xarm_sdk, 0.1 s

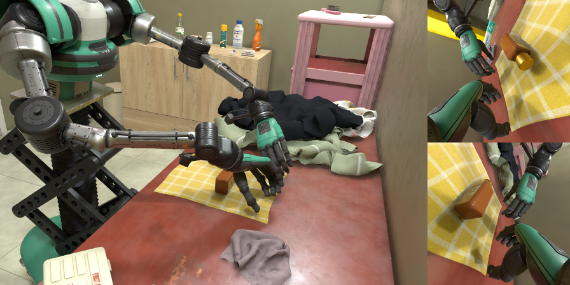R 682 -224 776, 54 -10 -84, 27 96 6, 56, tips 14 11 124, 21 82 126, 4 82 125, -13 82 121, -27 84 109. L 699 -52 775, 54 -1 -84, -6 100 -5, 55, tips 15 -11 124, 21 -82 125, 4 -82 125, -13 -83 122, -28 -85 109. Base. Camera 742 -926 1234, -24 88 -42, 96 28 5
right.set_servo_cartesian([682.4, -223.8, 775.8, 176.0, 32.9, 161.9])
right.set_gripper_position(492)
right.move_thumb(14.5, 11.3, 124.2)
right.move_index(21.3, 81.9, 125.9)
right.move_middle(3.7, 81.8, 125.5)
right.move_ring(-12.7, 82.1, 121.4)
right.move_little(-27.3, 84.4, 109.1)
left.set_servo_cartesian([699.4, -52.1, 775.1, -176.3, 32.3, -174.4])
left.set_gripper_position(489)
left.move_thumb(15.2, -11.4, 124.0)
left.move_index(21.1, -81.6, 125.3)
left.move_middle(3.7, -81.7, 125.1)
left.move_ring(-12.7, -82.8, 121.9)
left.move_little(-27.7, -84.6, 109.1)
base.move(0.0, 0.0, 0.0)

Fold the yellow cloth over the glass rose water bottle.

right.set_servo_cartesian([682.6, -223.9, 770.3, 176.0, 32.9, 161.9])
right.move_thumb(14.6, 11.4, 124.2)
right.move_index(21.3, 82.0, 125.9)
right.move_middle(3.7, 82.1, 124.8)
right.move_little(-28.0, 84.9, 108.8)
left.set_servo_cartesian([700.1, -51.2, 769.6, -176.3, 32.4, -174.4])
left.set_gripper_position(486)
left.move_thumb(15.5, -11.7, 124.0)
left.move_index(21.3, -81.6, 124.7)
left.move_middle(3.7, -81.8, 125.1)
left.move_ring(-12.5, -83.1, 121.9)
left.move_little(-27.8, -83.9, 109.5)
base.move(0.0, 0.1, 0.0)
